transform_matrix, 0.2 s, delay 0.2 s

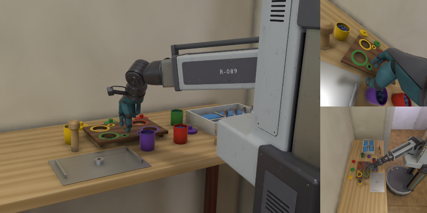R 542 341 80, 2 0 -100, 100 1 2, 44, tips 15 19 122, 24 81 123, 6 75 123, -8 31 78, -19 32 70. Base. Camera -598 592 464, 92 -30 -26, -31 -95 2
matrix: -0.006 1.000 0.020 0.542 1.000 0.006 0.000 0.341 0.000 0.020 -1.000 0.080; gripper: 0.044; thumb: 0.015 0.019 0.122; index: 0.024 0.081 0.123; middle: 0.006 0.075 0.123; ring: -0.008 0.031 0.078; little: -0.019 0.032 0.070
base: 0.000 0.000 0.000

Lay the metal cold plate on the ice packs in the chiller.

matrix: 0.029 1.000 0.007 0.475 1.000 -0.029 0.008 0.407 0.008 0.007 -1.000 0.062; gripper: 0.042; index: 0.024 0.076 0.123; middle: 0.006 0.076 0.123; ring: -0.009 0.031 0.078; little: -0.018 0.032 0.070
